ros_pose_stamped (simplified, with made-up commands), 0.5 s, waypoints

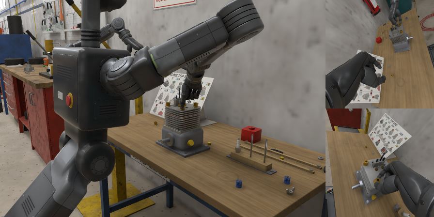R 382 -53 970, -17 19 -97, 73 68 0, 4, tips 16 33 124, 16 61 125, 6 43 73, -10 40 65, -21 39 58. L 411 364 1113, 0 0 -100, -50 87 0, 14, tips 16 -27 124, 15 -68 125, 6 -44 74, -10 -41 66, -22 -39 60. Base. Camera -352 -892 1233, 58 78 -24, 80 -60 -1
right_pose: {position: {x: 0.3818, y: -0.0535, z: 0.9697}, orientation: {x: -0.397, y: -0.909, z: -0.051, w: 0.118}}
right_gripper: {position: 0.0038}
right_thumb: {thumb_x: 0.0160, thumb_y: 0.0332, thumb_z: 0.1240}
right_index: {index_x: 0.0161, index_y: 0.0610, index_z: 0.1248}
right_middle: {middle_x: 0.0063, middle_y: 0.0431, middle_z: 0.0729}
right_ring: {ring_x: -0.0097, ring_y: 0.0400, ring_z: 0.0646}
right_little: {little_x: -0.0214, little_y: 0.0389, little_z: 0.0582}
left_pose: {position: {x: 0.4114, y: 0.3642, z: 1.1126}, orientation: {x: 0.257, y: -0.966, z: 0.000, w: 0.000}}
left_gripper: {position: 0.0140}
left_thumb: {thumb_x: 0.0155, thumb_y: -0.0266, thumb_z: 0.1243}
left_index: {index_x: 0.0153, index_y: -0.0676, index_z: 0.1254}
left_middle: {middle_x: 0.0064, middle_y: -0.0437, middle_z: 0.0741}
left_ring: {ring_x: -0.0098, ring_y: -0.0406, ring_z: 0.0656}
left_little: {little_x: -0.0216, little_y: -0.0387, little_z: 0.0599}
base: {forward: 0.0000, left: 0.0000, turn_left: 0.000}

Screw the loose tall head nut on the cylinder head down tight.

right_pose: {position: {x: 0.3800, y: -0.0543, z: 0.9684}, orientation: {x: -0.588, y: -0.799, z: -0.071, w: 0.102}}
right_gripper: {position: 0.0000}
right_thumb: {thumb_x: 0.0163, thumb_y: 0.0495, thumb_z: 0.1183}
right_index: {index_x: 0.0178, index_y: 0.0464, index_z: 0.1192}
right_middle: {middle_x: 0.0064, middle_y: 0.0433, middle_z: 0.0671}
right_ring: {ring_x: -0.0097, ring_y: 0.0399, ring_z: 0.0588}
right_little: {little_x: -0.0203, little_y: 0.0399, little_z: 0.0542}
left_pose: {position: {x: 0.4113, y: 0.3644, z: 1.1123}, orientation: {x: 0.257, y: -0.966, z: 0.000, w: 0.001}}
left_gripper: {position: 0.0137}
left_thumb: {thumb_x: 0.0155, thumb_y: -0.0263, thumb_z: 0.1245}
left_index: {index_x: 0.0152, index_y: -0.0676, index_z: 0.1249}
left_middle: {middle_x: 0.0064, middle_y: -0.0432, middle_z: 0.0735}
left_ring: {ring_x: -0.0098, ring_y: -0.0406, ring_z: 0.0654}
left_little: {little_x: -0.0215, little_y: -0.0386, little_z: 0.0599}
base: {forward: 0.0000, left: 0.0001, turn_left: 0.000}
